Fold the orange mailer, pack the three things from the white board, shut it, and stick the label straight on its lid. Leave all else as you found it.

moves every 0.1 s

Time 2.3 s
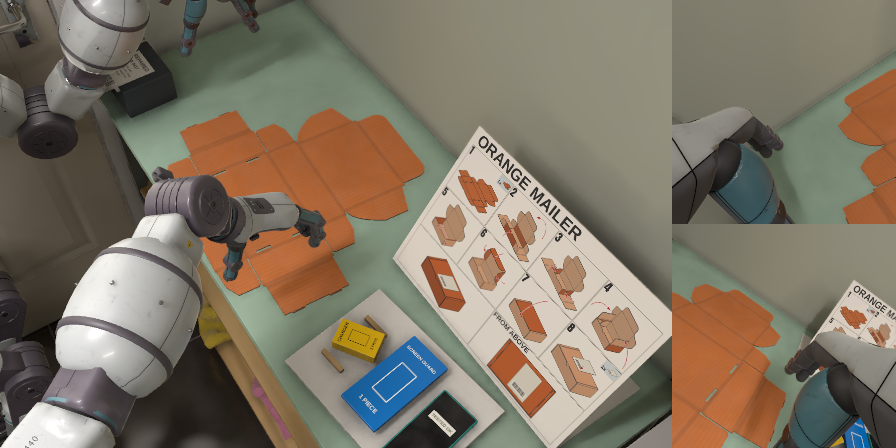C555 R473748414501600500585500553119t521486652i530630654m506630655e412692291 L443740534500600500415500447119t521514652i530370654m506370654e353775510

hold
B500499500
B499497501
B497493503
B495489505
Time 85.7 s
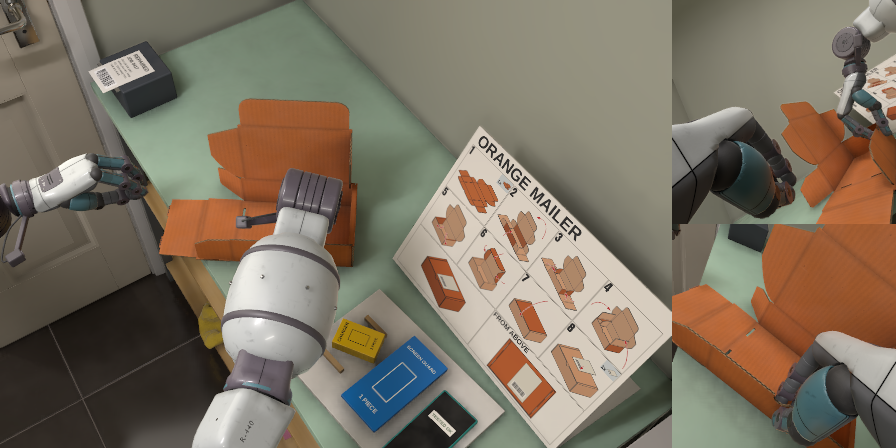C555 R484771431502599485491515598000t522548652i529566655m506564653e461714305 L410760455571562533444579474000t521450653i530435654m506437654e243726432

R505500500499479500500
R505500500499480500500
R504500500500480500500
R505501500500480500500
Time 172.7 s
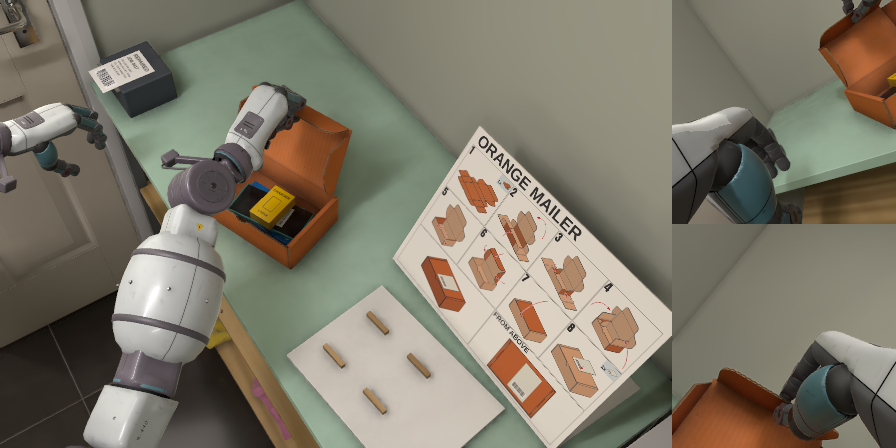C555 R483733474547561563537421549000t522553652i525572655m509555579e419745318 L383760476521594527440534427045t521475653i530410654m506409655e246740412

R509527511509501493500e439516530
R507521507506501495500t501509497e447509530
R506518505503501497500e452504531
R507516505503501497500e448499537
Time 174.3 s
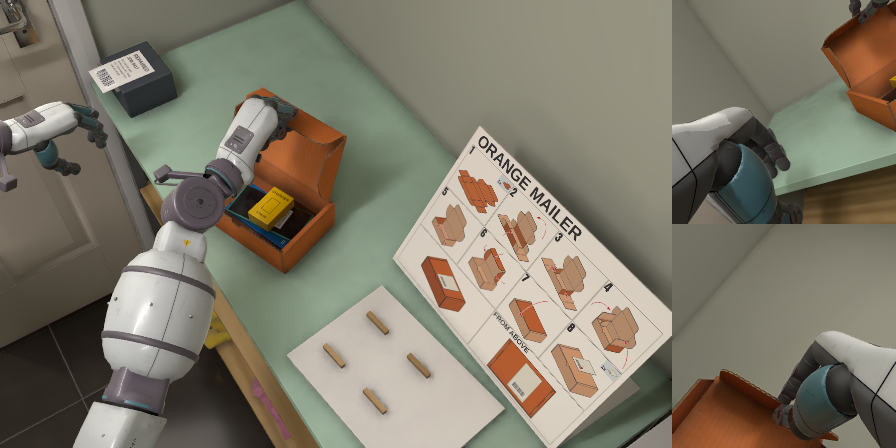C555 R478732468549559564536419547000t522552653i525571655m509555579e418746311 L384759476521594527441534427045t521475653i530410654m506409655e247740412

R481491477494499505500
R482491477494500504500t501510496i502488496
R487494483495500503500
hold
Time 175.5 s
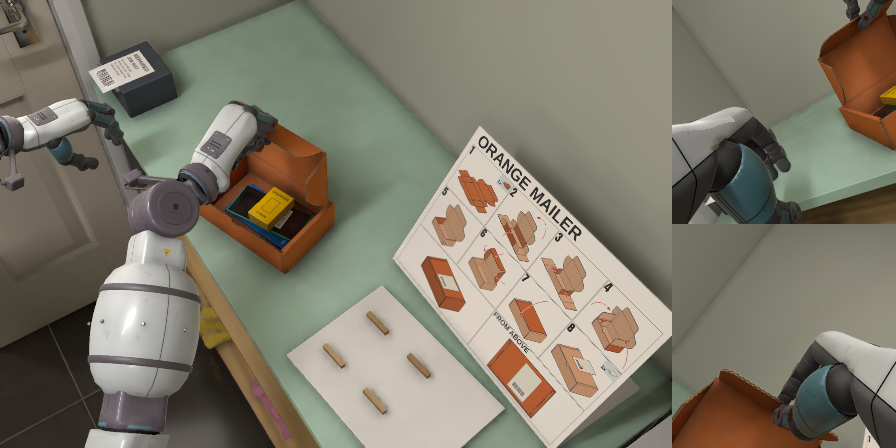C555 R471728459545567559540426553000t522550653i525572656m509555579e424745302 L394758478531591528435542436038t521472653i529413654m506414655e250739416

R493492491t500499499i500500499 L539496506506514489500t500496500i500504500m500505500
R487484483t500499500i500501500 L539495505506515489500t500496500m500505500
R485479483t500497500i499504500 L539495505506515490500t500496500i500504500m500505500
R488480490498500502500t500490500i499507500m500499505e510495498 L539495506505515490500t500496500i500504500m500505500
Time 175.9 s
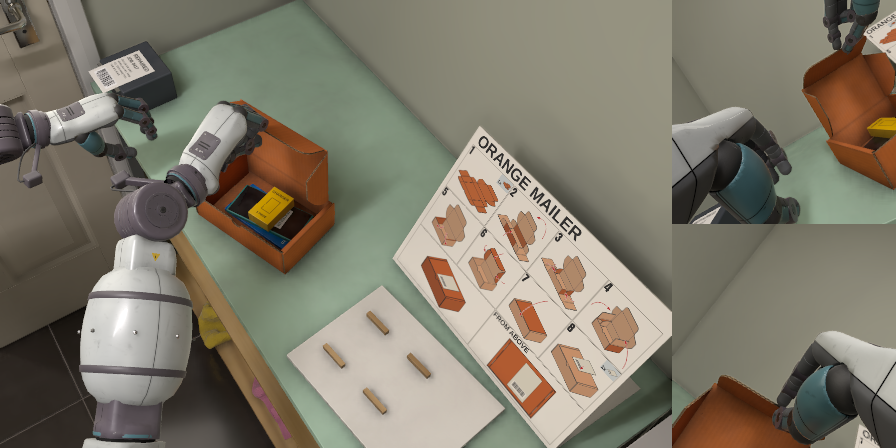C555 R467723454545567559540426553000t522548653i524574655m509555579e424745298 L410755481548583527431555453028t521467653i529417654m506420655e255737424

R494483503492501504500t500487500i499509499e520487514 L540497507505514490500t500496500m500505500
R500485513487502507500t500486501i499510500m500499510e526480531 L541497508505514490500t500496500i500504500m500506500
R503486522484503508500t499487501i498511500 L542496508505515489500t500495500i500504501m500506500
R504489525482503509500t500487501i498511500m500501505 L540497508505515490500t500495500m500506500
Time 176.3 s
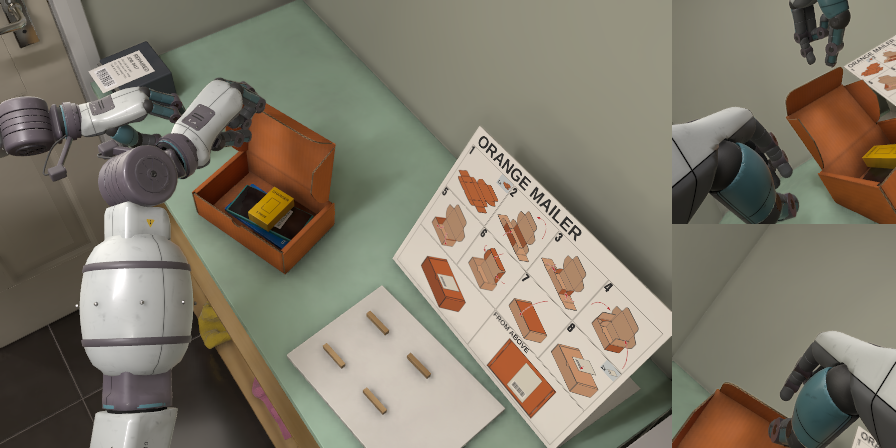C555 R466717457541578547547437562016t521533653i523586655m509554588e432739308 L427753483563574522432567472018t521462653i529422655m506427655e264731436

R504488527482502508500t500488500i498511500m500500503 L539496507504515490500t500495500i500505500m500506500
R504486527483502508500t500491500m500500503 L537495507504514490500t500495500i500507500m500506500
R506489526483503509500e513467554 L524497505503509494500t500495500i500507500m500505500
R506492526483503509500t500497500i500501500m500500502e517461549 Lt500495500i500506500
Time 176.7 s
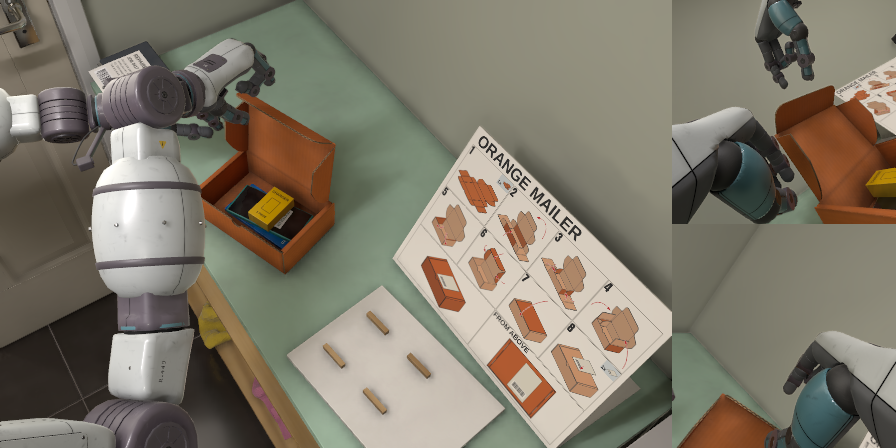C555 R467714467533591525556460573034t521521653i521596655m509554592e438727330 L442751486575565515437576488005t522456653i529429655m506434655e275721449

R507496523484502509500e520458542 Lt500495500i500507499
R507499519484501509500e514462538 Lt500495500
R509506516485501511500e505469535 Li500502500
R510510516485500512500 Lt500496499i500503499m500502499
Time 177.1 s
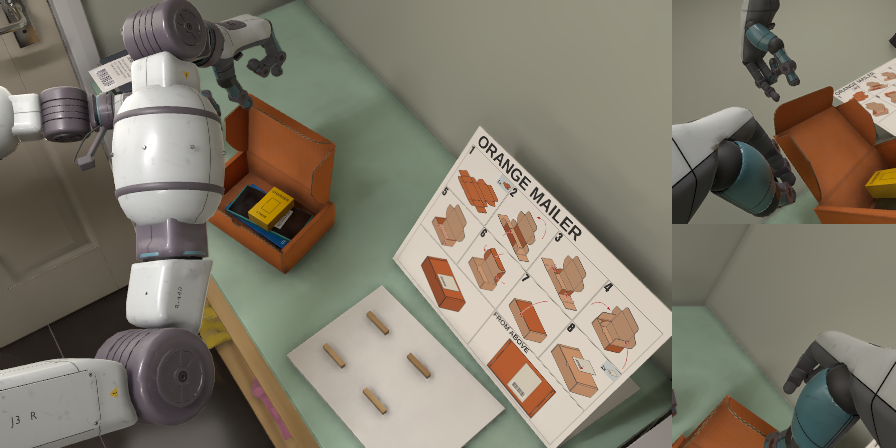C555 R470714474521598503561485578035t521520653i521596655m509554593e443712347 L441751485575565514436576488000t522451654i529434655m506435655e275721449

R511512515486500512500 Lt500492497i500507498m500503498
R510514514486500511500 Lt501489496i500509497m500504498
R510516513486500511500 Lt500496499i500504499m500501500
R509515512487500511500 Lt500498499i500503499m500499500
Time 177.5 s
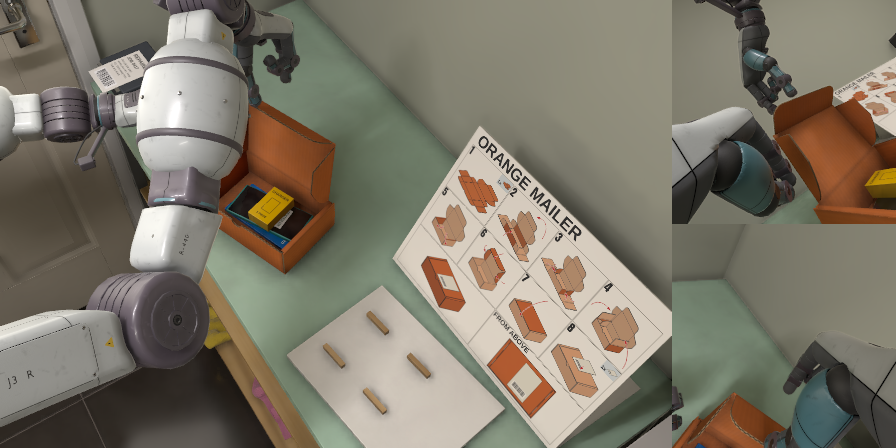C555 R473719478506599485562508578035t521520653i521596655m509554593e441701360 L442752485575565514436576488000t521449653i530436655m506438653e275721449

R506509508492500507500
Lt500498499i500502499
hold
hold
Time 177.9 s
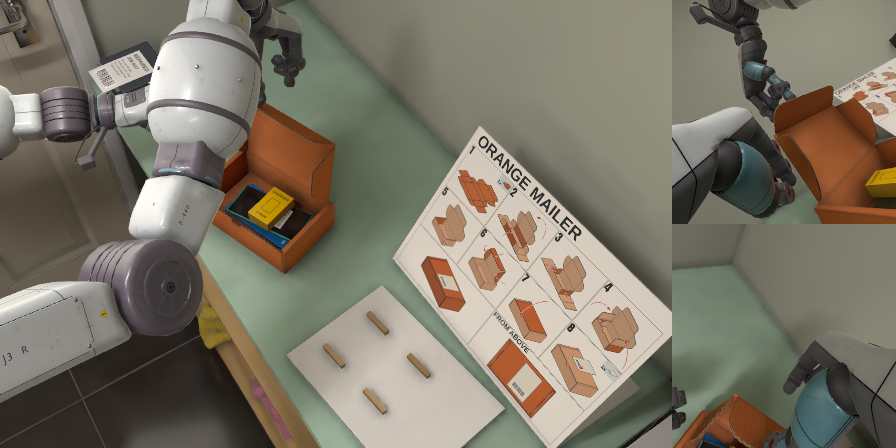C555 R474722480498597475560521577035t521520653i521596655m509554593e440696365 L442752486575565514436576488000t521450653i530435655m506437653e275721449

R500500499500500500500
hold
L500501501
Lt501497499i500503499
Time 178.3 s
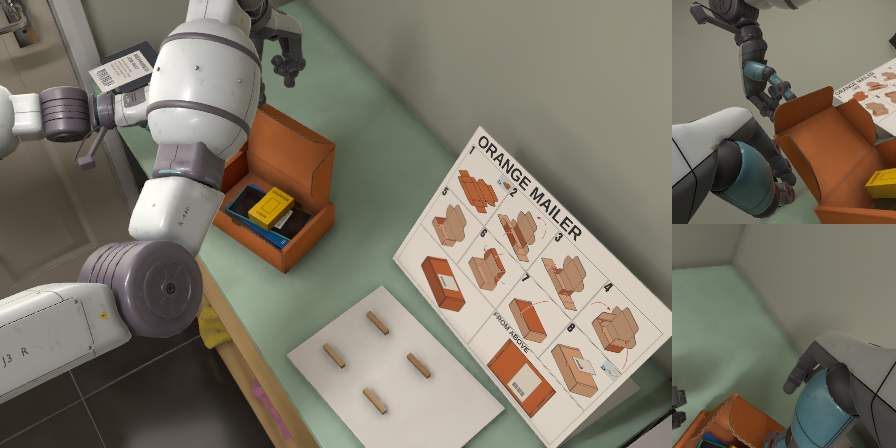C555 R474722480498597475560521577035t521520653i521596655m509554593e440696365 L442751486575565514436576488000t521450653i530435655m506437653e275721449

R501501501 L501500500
R502504502499500501500 L507499497
R503508503498500502500 L513498494
R503510503497500502500 L517498492500501499500
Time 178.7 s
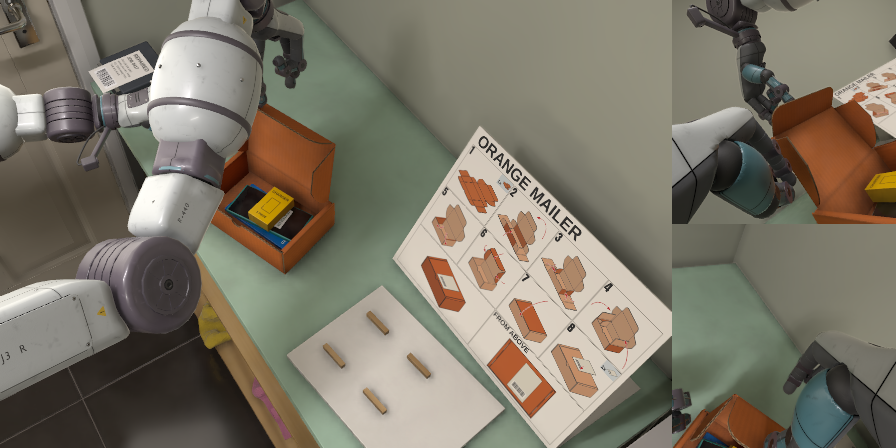C555 R475723481497596474560523577035t521520653i521596655m509554593e439694367 L444751484575565514437576488000t521450653i530435655m506437653e278721449

R501511501497501502500 L516500493
R493510492 L509501493
R486509482 L500502494
R482509476 L494504494t500498499i500502499
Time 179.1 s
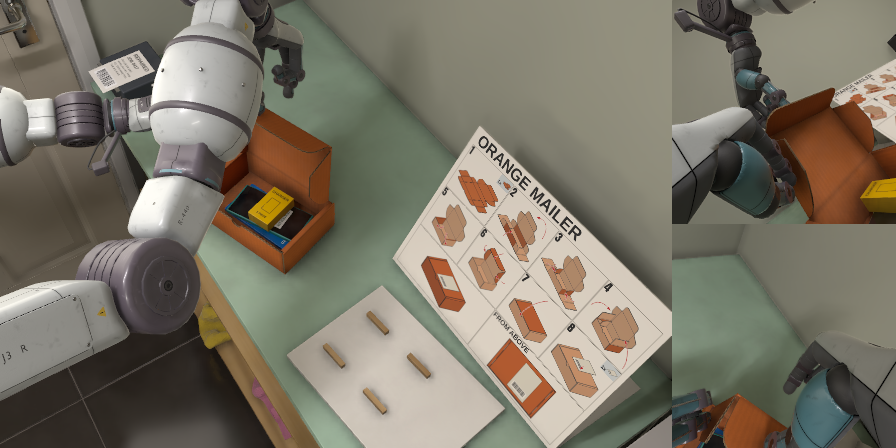C555 R473727479495596471560526575035t521520653i521596655m509554593e439697365 L448751482576564514437577489000t521450653i530436654m506437653e281723448

R481508475 L494504493
R481508476e508518475 L495506493
R481510477e514512474 L495507497
R485511480e517506475 L490507510
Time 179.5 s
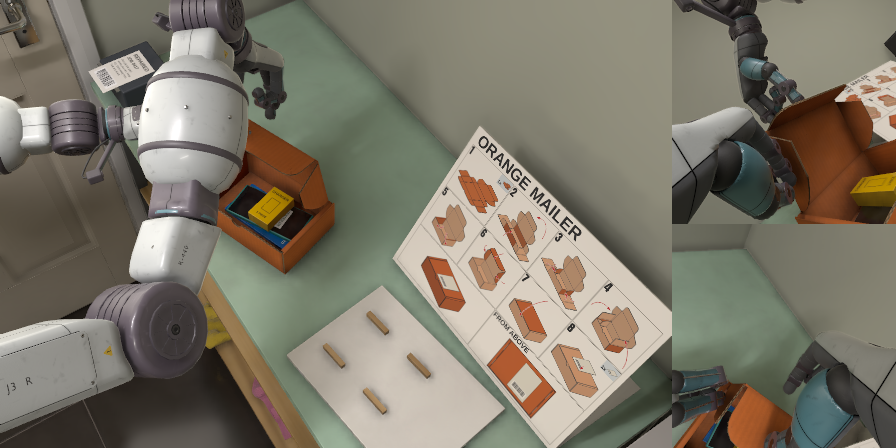C555 R465730468496596472561525576035t521520653i521596655m509554593e442706355 L446754479576564514437577489000t521451652i530436654m506437653e279725446

R487513483500500500500e515504478 L486508523500501501500
R488514485e514502479 L493516534500504501500t501497500
R487513487501500500500t500500499e509506480 L507523536499505501500
R489516486503500499500 L516529532499505502500
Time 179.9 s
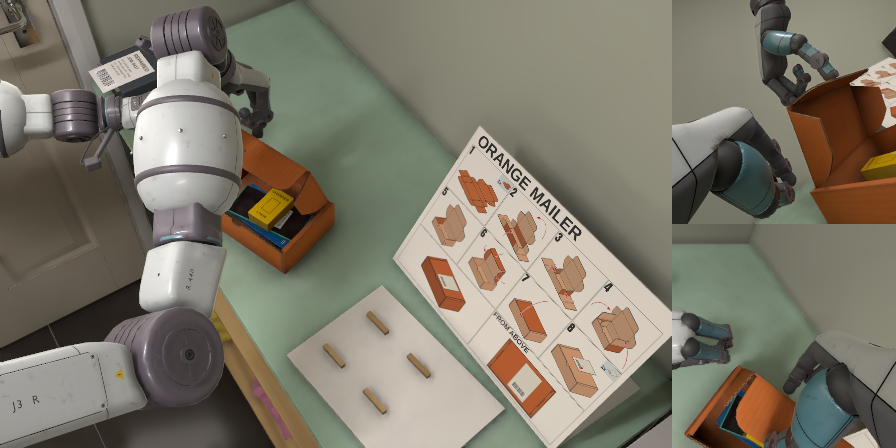C555 R460735462497596473561524576035t521520653i521596655m509554593e447707346 L443759491576564511436577491000t521450653i530435654m506437653e281716454

R489517485506500496500 L521529523
R488515484508500494500t501499500 L524524515
R488514484510500492500 L525523505
R488517485511500491500 L524518497
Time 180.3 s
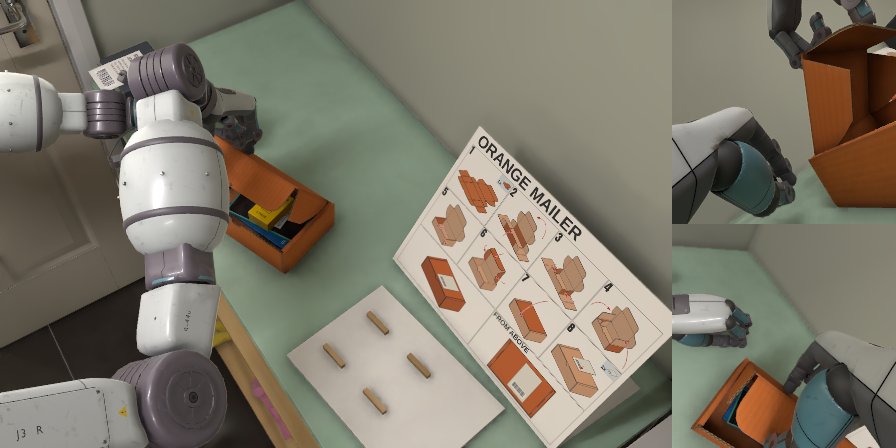C555 R456741457504598483562511578036t521519653i521597655m509554593e447716335 L452770498575565508435576492000t521450653i530435654m506436653e297714456

R489519485512500491500t501501501 L522513491501500500500
R490519487513500490500i500499499 L518509487
R492519489514500489500i500499499 L513506486
R495518494514500489500 L506503486
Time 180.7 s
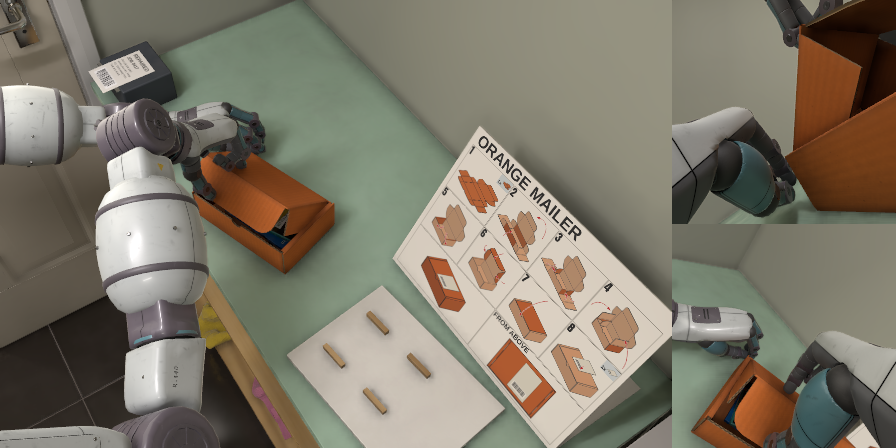C555 R452748452518598501562488578036t522519653i521596654m509554593e445725320 L460774493575565508435576493000t521450653i530435654m506436653e305717452

R498515498513500489500e494514474 L499500489
R503513504509500492500t500502500e496507486 L496500494
R507512509505500496500e497503497 L498500498
R511510513499500501500i500500501e499498509
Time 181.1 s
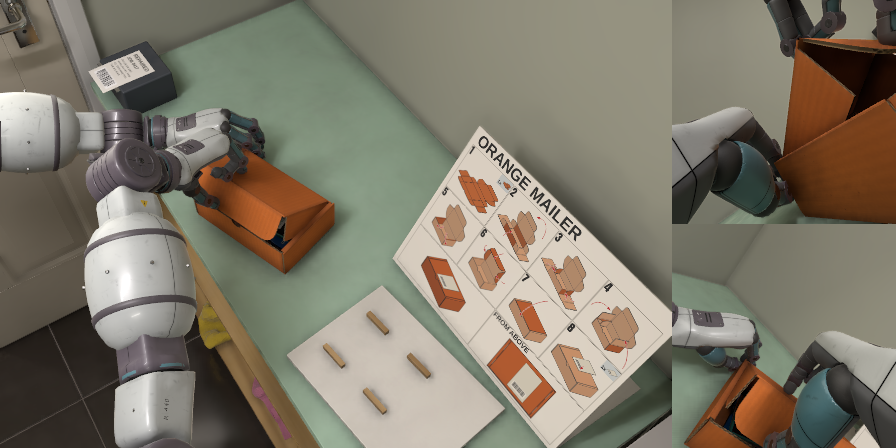C555 R453753453529595513560471575036t521519654i521596654m509554593e443729314 L459774490575565509435576493000t521450653i530435654m506436653e303719451

R510511512496500504500e501495514
R506511507498500502500
R501513500502500498500t500503499
R499512497
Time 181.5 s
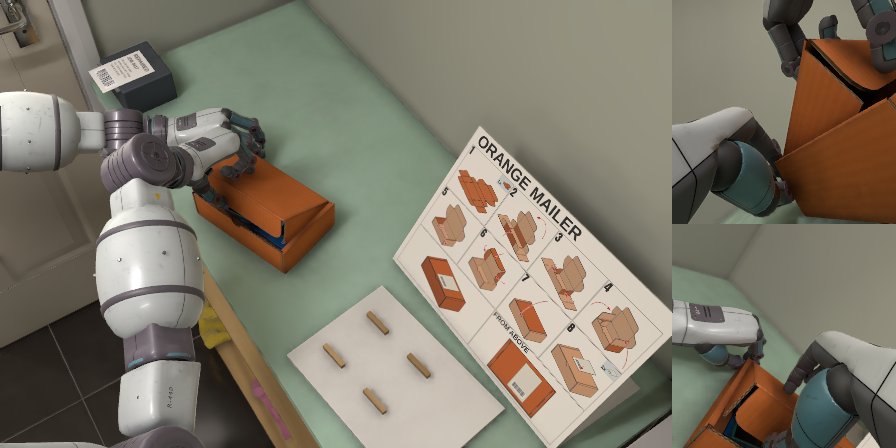C555 R455757456527596511560474576037t521518654i521596655m509554593e443729316 L459774490575565508435576493000t521450653i530435654m506436653e303719451

hold
Rt501505500 Lt501496499i499504499m500503500
Rt501504500 Lt501492497i499506498m500502499
Rt501506500i501495500m500500499 Li499507498
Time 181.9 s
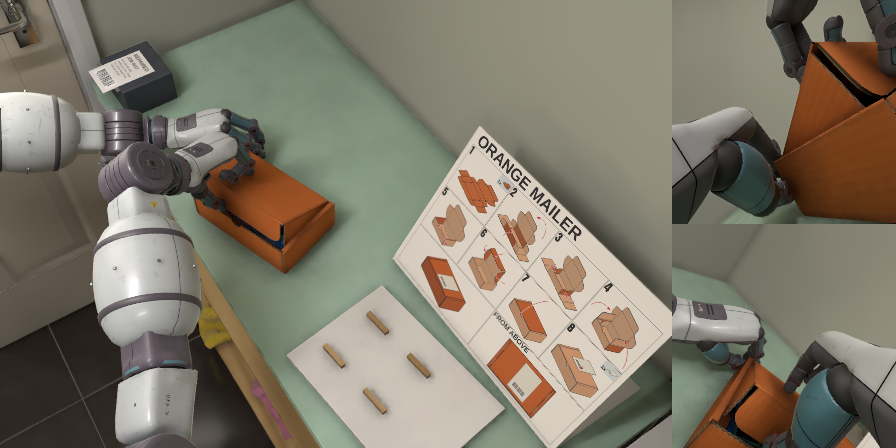C555 R455758456528595513560472575038t521517653i521597655m509554593e442729315 L459774490575565508435576493000t521450653i530436655m506438654e303719451

Rt500508499i501494499m500499496 Lt502491497
R500503499497500503500 Lm500504500
R499505496491500508500m500500496 Lt502494498i500505498m500503500
R498504493487499513500t500506500m500500496 Lt501496499i500504498m500502500
